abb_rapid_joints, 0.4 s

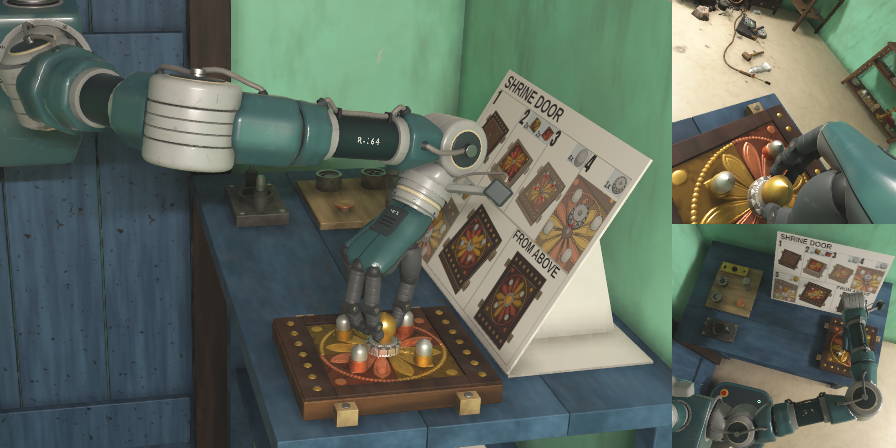R joints 107 68 -118 85 90 -115 169, 422 -476 63, 0 -1 -100, -90 -43 0, 23, tips 14 26 124, 25 64 126, 6 64 125, -10 43 56, -22 42 51. Torso joints 585. Base. Camera 45 -1595 653, 25 89 -37, 97 -26 3
MoveAbsJ [107.4,68.1,-118.0,85.2,90.0,-115.3,168.6], vmax, fine, tool0;
g_MoveTo 23.3;
Set_thumb [14.3,25.7,124.4];
Set_index [24.6,63.8,126.4];
Set_middle [6.2,64.2,125.4];
Set_ring [-10.0,43.2,55.6];
Set_little [-21.9,41.6,51.0];
Set_torso [584.8];
Set_base [0.0,0.0,0.0];

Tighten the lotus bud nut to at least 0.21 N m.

MoveAbsJ [110.3,75.1,-118.5,102.1,70.0,-109.8,140.7], vmax, fine, tool0;
g_MoveTo 31.3;
Set_thumb [14.2,20.9,123.2];
Set_index [24.5,68.9,125.4];
Set_middle [6.3,70.1,124.7];
Set_ring [-10.1,43.5,55.3];
Set_little [-21.5,41.6,51.1];
